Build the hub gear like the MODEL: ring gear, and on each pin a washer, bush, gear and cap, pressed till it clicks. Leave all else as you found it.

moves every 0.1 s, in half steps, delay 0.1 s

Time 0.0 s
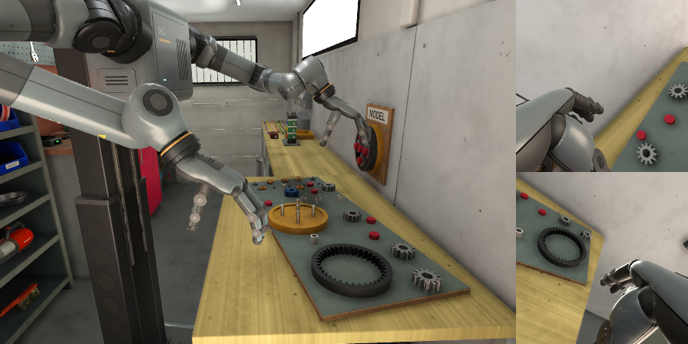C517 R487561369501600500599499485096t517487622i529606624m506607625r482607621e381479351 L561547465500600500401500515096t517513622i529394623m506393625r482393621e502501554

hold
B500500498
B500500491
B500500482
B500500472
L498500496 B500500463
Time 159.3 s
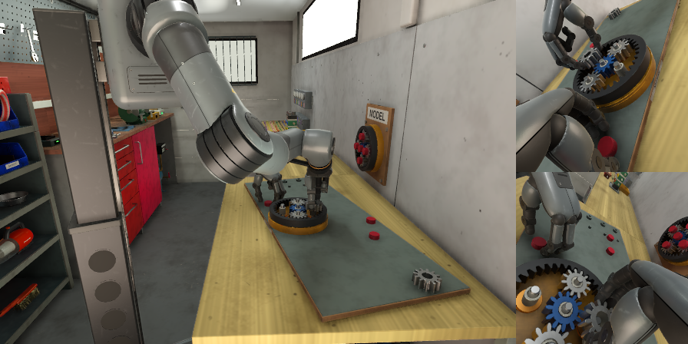C517 R540588461500600500526500597040t517515624i526570624m506574625r486543556e492525361 L507600490500600500410500544037t517480623i526427624m506427624r487460567e429517562

R500504500 L500506500
hold
hold
hold
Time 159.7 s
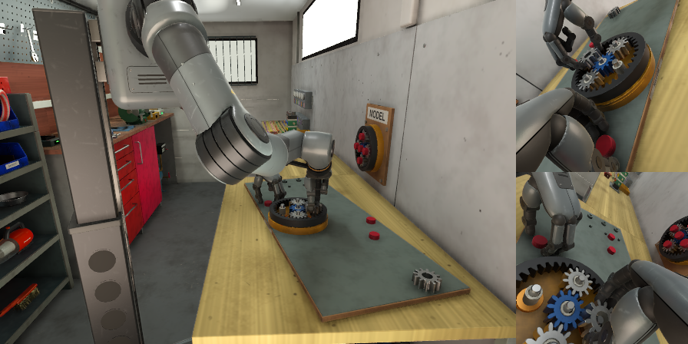C517 R540590461500600500526500597040t517515624i526570624m506574625r486543556e492525361 L507601490500600500410500544037t517480623i526427624m506427624r487460567e429518561

R500498500
R500500500t500511498i500495499m500494498 Lt500496500i500504500m500504500
Rt500501500i500499500m500499500
Rt500499500i500501500m500501500 Lt500496500m500504500
Rt500499500i500502500m500502500 Lt500497500i500505500m500504500
Rt500499500i500503500m500503500 Lt500497500m500504500
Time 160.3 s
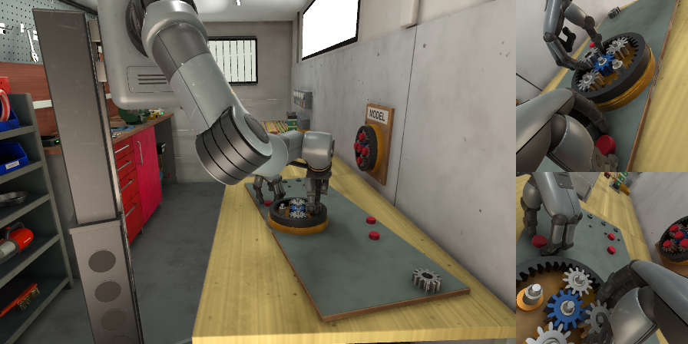C517 R540590461500600500526500597044t517513624i526571625m506574624r486543556e492525361 L507601490500600500410500544030t517476623i526429625m506431624r487460567e429518561

Rt500498500i500503500m500504500 Lt500497500i500505500m500504500
Rt500496500i500504500m500506501 Lt500497500i499506500m500504500
Rm500506501 Lt500497500m500504500
Rt500499500i500503500m500505501r500500501 Lt500501500i499506499m500499500
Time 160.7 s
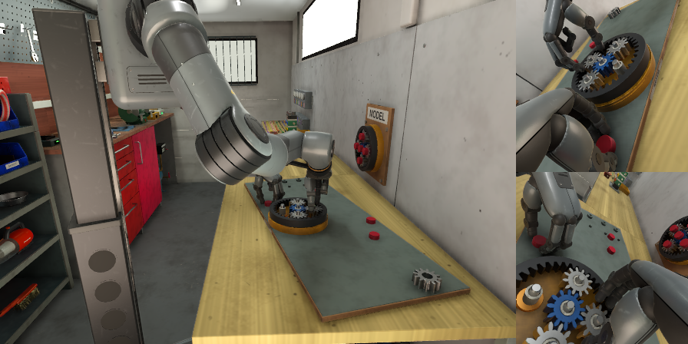C517 R540590461500600500526500597050t517510624i526575625m506578624r486543556e492525361 L507601489500600500410500544023t517474623i525433625m506435625r487460567e429518561

Rt500502500m500504500 Li499507499m500499500
Rt500503500i500503500m500501500r500499504 Li500504500
Rm500499500r500499505 Lt500493499i500503499m500504499r500500499
Rr500499504 Lt501486497i500505498m500507498r500500497
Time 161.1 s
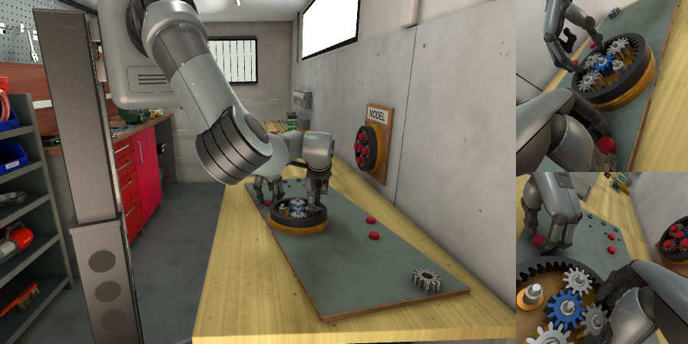C517 R540590461500600500526500597052t517511624i526578625m506582625r487542559e492525361 L507601489500600500410500544024t517475623i525437625m506435625r487460567e429518561

Rt500501500r500499503 Lt502482495i499507497m500508497
Rt500501500r500499503 Lt502485496i499508498r500500497
Ri500501500r500499504 Lr500500497
Rt499501500 Lt501486496m500508497r500500497
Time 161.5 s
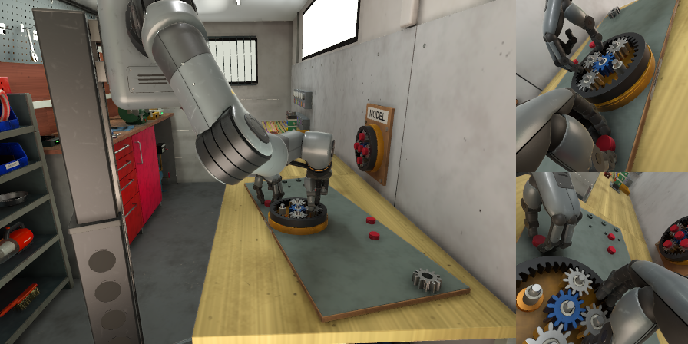C517 R540590461500600500526500597051t517512624i527579625m506580625r487541564e492525361 L507601490500600500410500544019t517472623i525437625m506436624r487460563e429518561

Rr500500502 Lr500500497
hold
R500492500t500495500i501505500m500505500 L500496500r500500497
R500478498t500490500i501511500m500511500 L500482500e507486509
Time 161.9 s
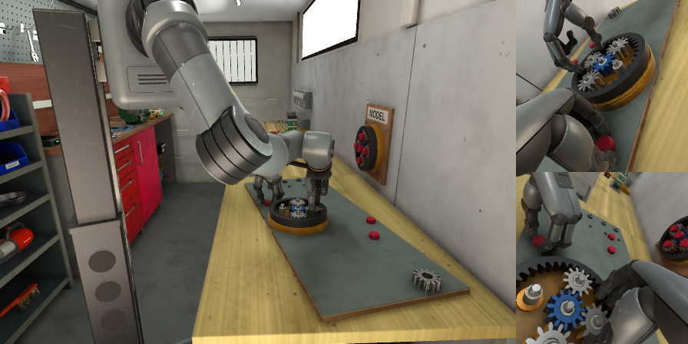C517 R540590461500600500526500597051t517513624i527580625m506581625r487540566e492525361 L507601490500600500410500544019t517472623i525437625m506436624r487460560e429518561

R510472483t500485500i501515500m500515500 L507464495e515480512
R526476457500502500500t500489500 L516446486r500499499e523476511
R539486433500506500500 L531444468500506500500
R550498416500508500500 L553456449500518500500
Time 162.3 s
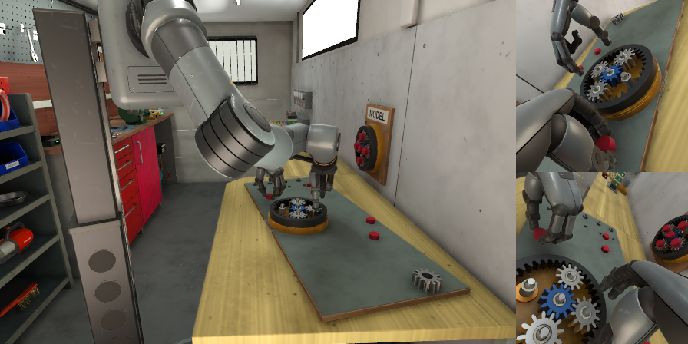C517 R544584455500600500527500596081t516498624i528595625m506595625r487540566e492522357 L509592488500600500410500544019t517472623i525437625m506436624r487459558e432514563

R557506409500510500500 L567470434500526500500r500499499
R559508409500512500500 L574476431500530500500
R557508409500512500500 L574480431500534500500
R555506408500512500500 L572482431500534500500e606456450
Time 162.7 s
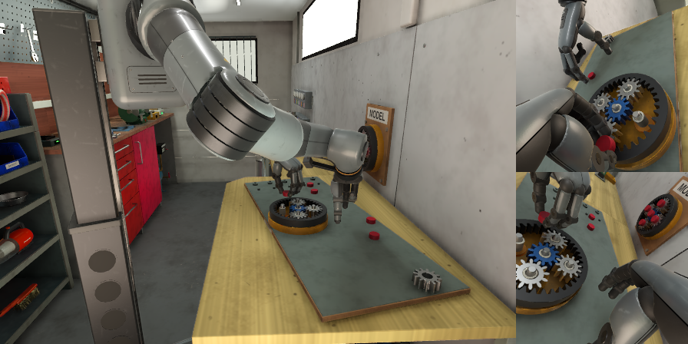C517 R556586436500600500534500594082t516497624i528596625m506596625r487540566e492513349 L524586474500600500421500561019t517472623i525437625m506436624r487458557e450510558

R555506408500514500500 L567482434498530500500e596454444
R555508408500514500500 L560486442498524500500e578460444
R555508408500514500500 L544496456500516500500e555474451
R554506410498512500500 L523510477500508500500
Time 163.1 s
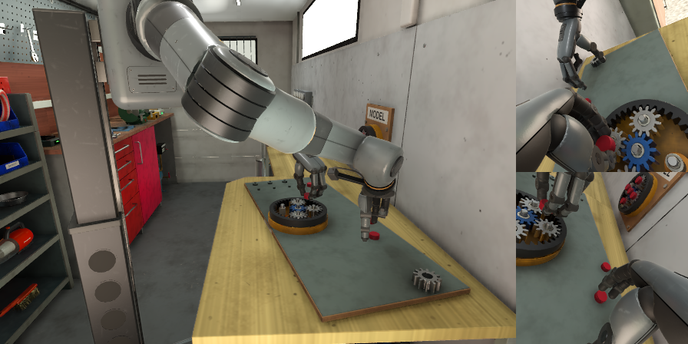C517 R568587416500600501543499590082t516497624i528596625m506596625r487540566e492506345 L537584461500600500436500577019t517472623i525437625m506436624r487458557e470501546

R554506410498512500500 L509516493
R554504412500512500500 L502510500
R550506416500510500500
R547510422498508500500
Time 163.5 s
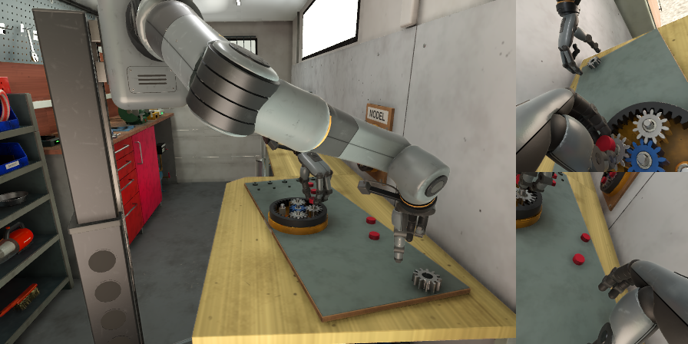C517 R580588397500600501551499586082t516497624i528596625m506596625r487540566e493505345 L540586459499600500437500578019t517472623i525437625m506436624r487458557e474500542

R536514440498506500500
R520522468500504500500
R508520487
R500510498 L498500502
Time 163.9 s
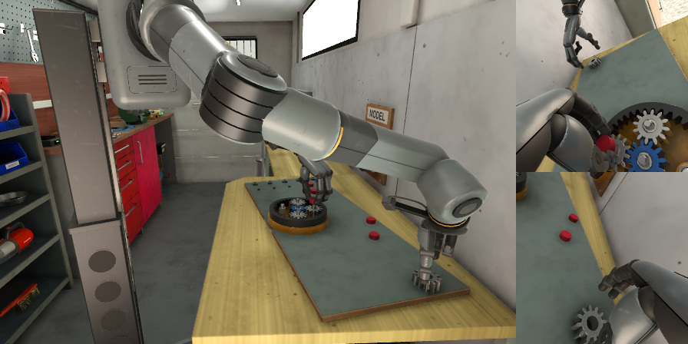C517 R586592386500600501554499584082t516497624i528596625m506596625r487540566e496507348 L540586459500600500437500578019t517472623i525437625m506436624r487458557e474501542

hold
hold
hold
hold
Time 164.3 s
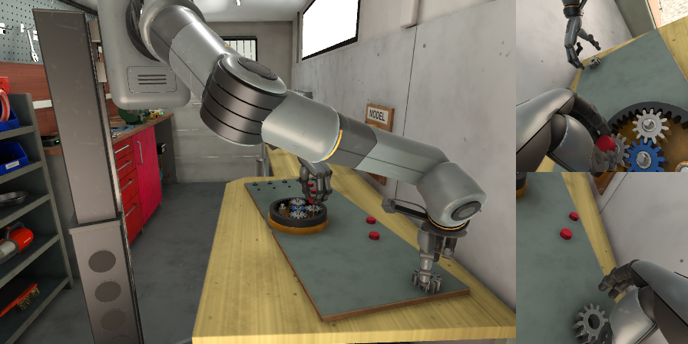C517 R586593386500600501555499584082t516497624i528596625m506596625r487540566e496508349 L539586459500600500437500578019t517472623i525437625m506436624r487458557e474501542

Rt500502500i500497500m500498500
R500504502500498500500t500507500i499492500m500493500 L498504500
R500508502500496500500t500509500i499493500 L498508500
R500510502t500504500i500498500m500498499 L498508500
R500510500t501500500i500498500m500499500 L502508500
